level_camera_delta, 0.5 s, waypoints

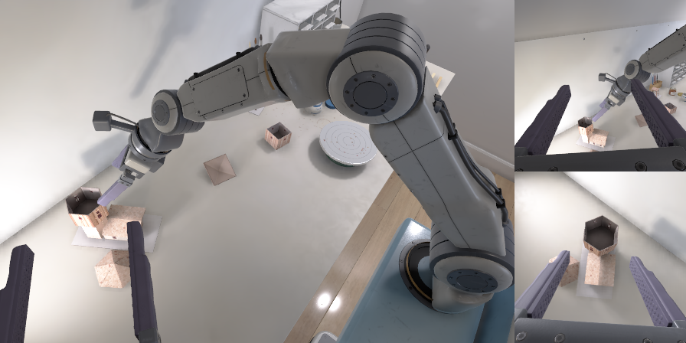R -227 568 404, -59 81 2, 4 0 100, 80. L -125 293 135, -29 7 96, 96 -4 29, 80. Camera 1530, 8 78 62, 100 -10 0

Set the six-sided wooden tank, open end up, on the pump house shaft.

R507494500500500499500 L500500500
